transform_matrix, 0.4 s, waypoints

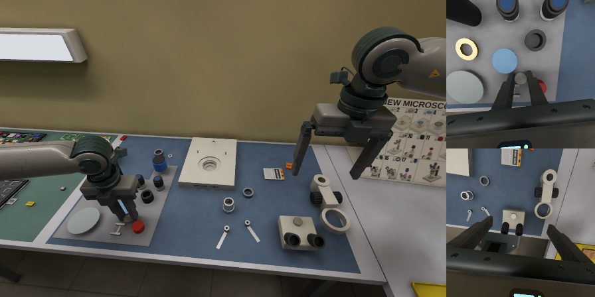R 480 -206 230, 0 0 -100, 0 -100 0, 128. L 438 331 18, 0 0 -100, 11 -99 0, 28. Base. Camera 139 8 580, 75 7 -66, 9 -100 0
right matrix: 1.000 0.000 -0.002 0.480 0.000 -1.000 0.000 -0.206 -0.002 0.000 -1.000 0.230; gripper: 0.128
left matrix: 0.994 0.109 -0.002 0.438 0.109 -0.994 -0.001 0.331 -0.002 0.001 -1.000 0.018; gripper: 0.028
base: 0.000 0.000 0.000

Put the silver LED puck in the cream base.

right matrix: 0.952 -0.222 -0.211 0.496 -0.214 -0.975 0.059 -0.183 -0.219 -0.011 -0.976 0.236
left matrix: 0.995 0.098 0.011 0.444 0.099 -0.993 -0.067 0.319 0.004 0.068 -0.998 0.065; gripper: 0.000
